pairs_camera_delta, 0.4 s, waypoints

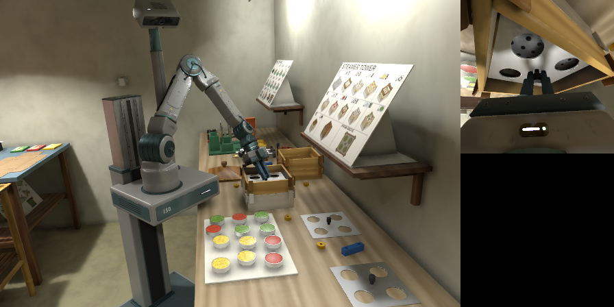R 153 97 1370, 43 89 -17, 74 -24 63, 15. Base. Camera 615, -6 -95 -29

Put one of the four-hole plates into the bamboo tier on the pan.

position x=+1 y=+2 z=+0 rotation rx=+0.1 ry=+0.0 rz=+0.0 grip=+45 | base forward=+0 left=+0 turn_left=+0.0
